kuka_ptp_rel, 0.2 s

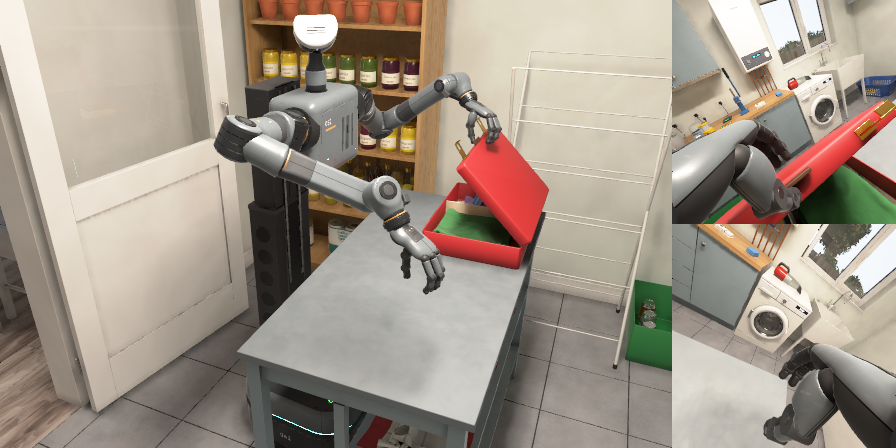R joints 74 101 -95 122 53 -42 69, 562 -384 1037, 0 0 -100, 98 -19 0, 57, tips 17 10 124, 27 83 125, 6 83 125, -16 83 121. L joints -13 54 35 132 77 -77 15, 462 384 1141, 14 -27 -95, -98 13 -18, 38, tips 17 -19 123, 26 -73 125, 6 -74 125, -15 -74 121. Torso joints 724. Base. Camera 974 -1479 1748, -45 78 -44, 87 50 -2

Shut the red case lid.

R: PTP_REL {A1 0.01, A2 0.02, A3 0.01, A4 0.05, A5 -0.02, A6 -0.03, A7 0.03}
L: PTP_REL {A1 -2.01, A2 -2.98, A3 1.63, A4 0.76, A5 2.15, A6 0.23, A7 -3.71}
L: GRIP(36.6)
